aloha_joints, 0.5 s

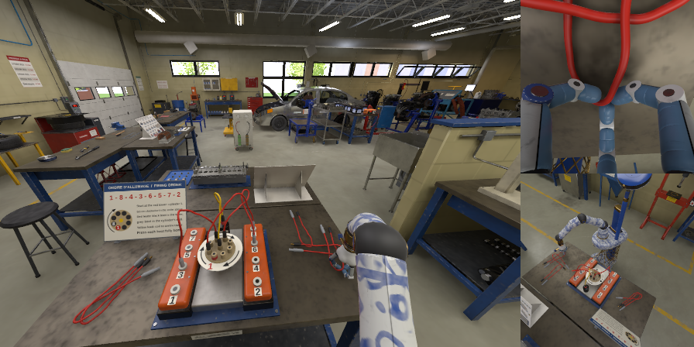R joints -1 49 -12 84 12 49 91, 596 -63 10, 0 0 -100, -28 -96 0, 9, tips 0 -16 132, 10 6 131, -8 4 130. Torso joints 557. Base. Camera 29 174 751, 86 22 -46, 25 -97 0
[-0.016, 0.861, -0.203, 1.458, 0.205, 0.848, 1.595, 0.06, 0.000, -0.016, 0.132, 0.010, 0.006, 0.131, -0.008, 0.004, 0.130, 0.557, 0.000, 0.000, 0.000]

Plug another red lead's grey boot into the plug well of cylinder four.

[-0.036, 0.768, -0.230, 1.390, 0.184, 1.011, 1.620, 0.00, 0.000, -0.012, 0.131, 0.007, 0.004, 0.130, -0.005, 0.002, 0.129, 0.557, 0.000, 0.000, 0.000]
